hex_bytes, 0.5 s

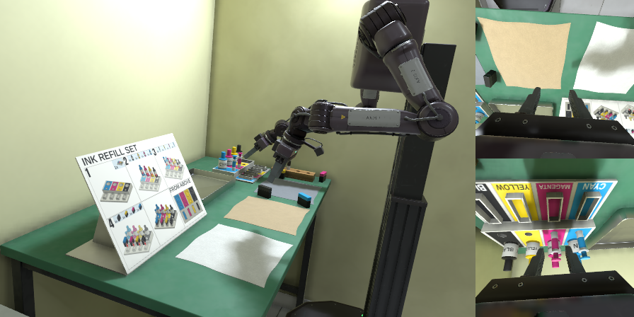R 83 398 1650, -68 71 20, -29 0 -96, 40. L 147 329 1102, -31 94 14, -40 0 -92, 55. Base. Camera 499, 2 25 97, 100 -9 0

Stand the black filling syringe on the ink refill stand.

8EE7E76F585E80985DA23800800800800800800811800800800
